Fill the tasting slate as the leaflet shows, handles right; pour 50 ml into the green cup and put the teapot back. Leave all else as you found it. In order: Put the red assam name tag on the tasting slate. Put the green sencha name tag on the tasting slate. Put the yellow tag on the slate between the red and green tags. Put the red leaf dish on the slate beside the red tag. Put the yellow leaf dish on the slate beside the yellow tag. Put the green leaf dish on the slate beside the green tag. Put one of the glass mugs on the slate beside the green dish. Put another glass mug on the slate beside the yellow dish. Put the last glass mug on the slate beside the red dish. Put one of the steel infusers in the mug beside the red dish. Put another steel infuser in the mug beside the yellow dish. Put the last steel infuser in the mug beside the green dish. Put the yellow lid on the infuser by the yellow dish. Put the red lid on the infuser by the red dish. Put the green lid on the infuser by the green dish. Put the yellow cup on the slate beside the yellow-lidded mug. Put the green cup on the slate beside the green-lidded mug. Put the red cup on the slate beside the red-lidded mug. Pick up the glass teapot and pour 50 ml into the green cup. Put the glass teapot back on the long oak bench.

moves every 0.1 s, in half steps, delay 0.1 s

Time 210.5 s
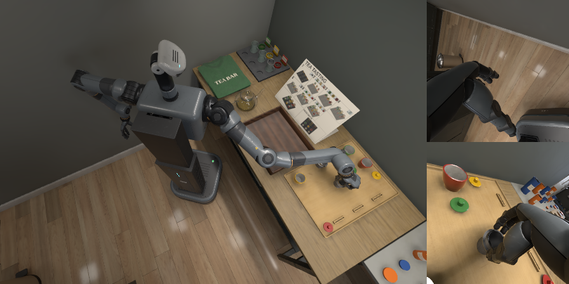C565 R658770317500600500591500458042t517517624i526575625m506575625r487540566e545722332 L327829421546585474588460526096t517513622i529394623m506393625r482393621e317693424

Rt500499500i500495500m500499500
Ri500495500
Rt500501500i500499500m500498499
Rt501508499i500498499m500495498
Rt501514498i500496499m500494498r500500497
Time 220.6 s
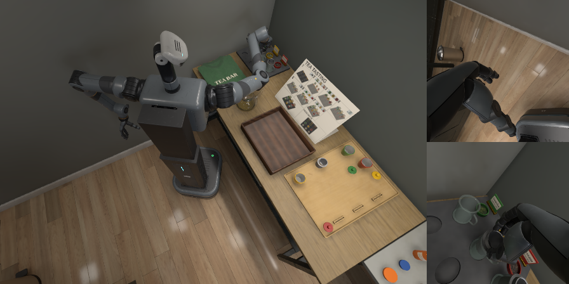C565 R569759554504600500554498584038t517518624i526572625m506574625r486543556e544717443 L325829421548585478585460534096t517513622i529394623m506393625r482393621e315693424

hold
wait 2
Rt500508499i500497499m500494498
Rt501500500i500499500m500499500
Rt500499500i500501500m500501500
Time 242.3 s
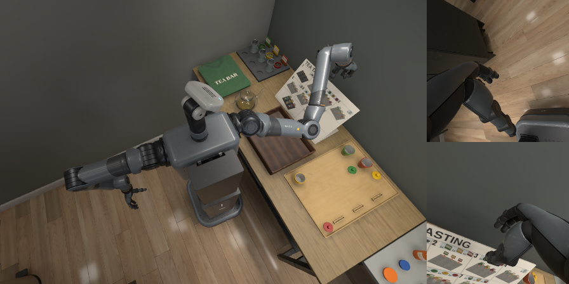C565 R650706431501600500595499531054t516511623i527582625m506582625r487540567e596709353 L363829295553585505557460572096t517513622i529394623m506393625r482393621e352693292

B432501484
B435501485
B438501486
B443501487
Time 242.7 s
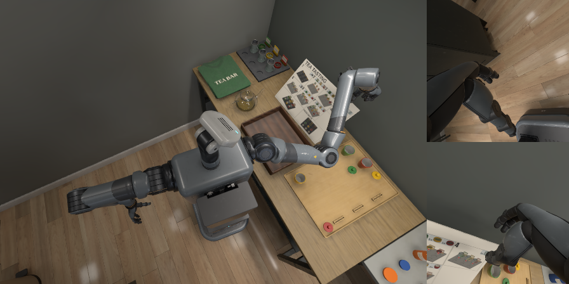C565 R665706396501600501596499527054t516511623i527582625m506582625r487540567e608709321 L372829274553585503560460569096t517513622i529394623m506393625r482393621e362693272

B448501489
B453501490
B458501491
B465500493
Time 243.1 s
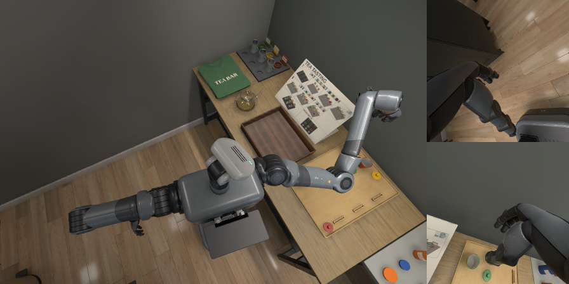C565 R676706370501600501597499523054t516511623i527582625m506582625r487540567e616709298 L378829258553585501562460567096t517513622i529394623m506393625r482393621e368693256

B471500495
B478500495
B484500495
B491500497
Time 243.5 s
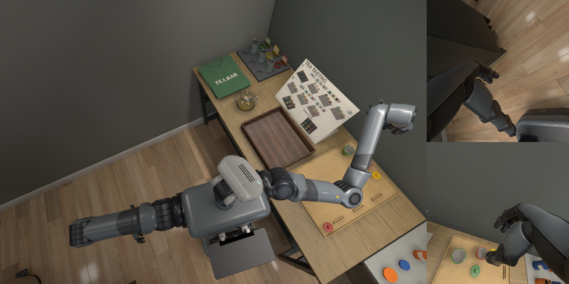C565 R680706358501600501598499522054t516511623i527582625m506582625r487540567e619709286 L381829250553585501563460566096t517513622i529394623m506393625r482393621e370693248

hold
hold
hold
hold
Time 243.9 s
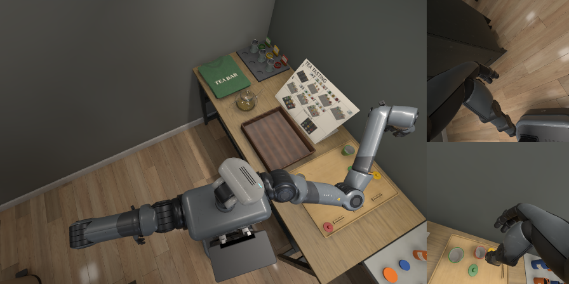C565 R680706358501600500598499522054t516511623i527582625m506582625r487540567e619709285 L381829250553585500563460567096t517513622i529394623m506393625r482393621e371693248

hold
R510510490t500503500i500498500m500498500
R520522482500502500500t500508500i499492500m500492500
R531536473500504500500t500502500i500499500m500498500
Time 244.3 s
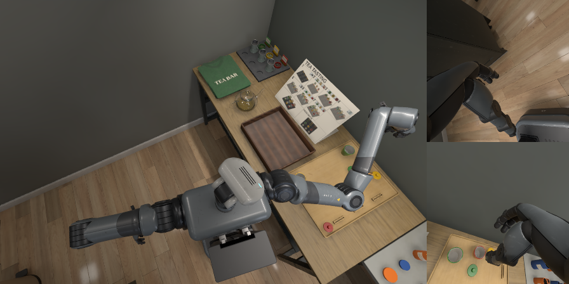C565 R682709356501600500598499521048t516514623i526579625m506579625r487540567e619710284 L381829250553585500563460566096t517513622i529394623m506393625r482393621e371693248

R541548465500506500500t501506500i500498500m500497500r500500499
R551558455500506500500t500501500i500497500m500497500r500500501
R557564450500506500500t500504500i500495500m500495500r500500501
R558568448500506500500t500504500i499494500m500495500
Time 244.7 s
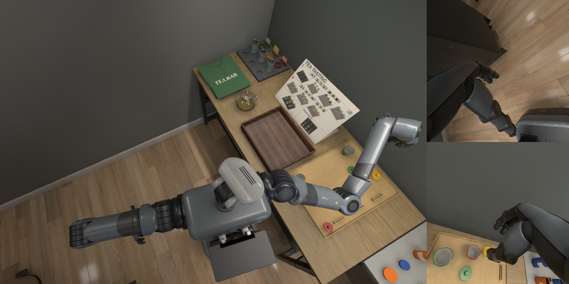C565 R693720347500600500599500517040t517518624i526575625m506575625r487540567e617715280 L381829250553585500563460566096t517513622i529394623m506393625r482393621e371693248

R558568448500506500500t500504500e492512480
R558566448500508500500r500500499e494508484
R557564450500508500500t501509499i500495499m500495499r500500497
R552564453t500501500i500499500m500499500r500500499
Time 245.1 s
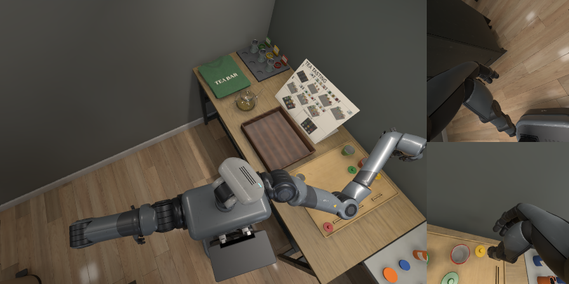C565 R705735336499600500599501512030t517523623i526570625m506571625r487540566e616717277 L381829250553585500563460566096t517513622i529394623m506393625r482393621e371693248

R545564460500504497500i500501500r500500501
R531560473500504497500
R519554484m500501500
R509544494500502500500
